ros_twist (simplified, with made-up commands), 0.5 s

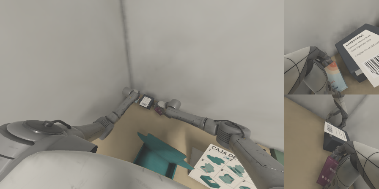R 629 33 820, 1 0 -100, 52 85 0, 80, tips 11 3 134, 25 99 135, 6 100 135, -12 100 131. L 693 289 821, 0 0 -100, -100 10 0, 80, tips 11 -3 134, 25 -99 135, 6 -100 135, -11 -100 131. Base. Camera 131 27 1613, 61 22 -76, 33 -94 0

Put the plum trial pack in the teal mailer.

right_twist: {linear: {x: -0.002, y: 0.000, z: 0.228}, angular: {x: -0.01, y: -0.06, z: 0.00}}
right_gripper: {position: 0.066}
right_thumb: {thumb_x: 0.000, thumb_y: 0.000, thumb_z: 0.000}
right_index: {index_x: 0.000, index_y: 0.000, index_z: 0.000}
right_middle: {middle_x: 0.000, middle_y: 0.000, middle_z: 0.000}
right_ring: {ring_x: 0.000, ring_y: 0.000, ring_z: 0.000}
left_twist: {linear: {x: -0.001, y: -0.002, z: 0.165}, angular: {x: 0.00, y: 0.00, z: 0.00}}
left_gripper: {position: 0.065}
left_thumb: {thumb_x: 0.000, thumb_y: 0.000, thumb_z: 0.000}
left_index: {index_x: 0.000, index_y: 0.000, index_z: 0.000}
left_middle: {middle_x: 0.000, middle_y: 0.000, middle_z: 0.000}
left_ring: {ring_x: 0.000, ring_y: 0.000, ring_z: 0.000}
cmd_vel: {linear: {x: 0.000, y: 0.000}, angular: {z: 0.000}}
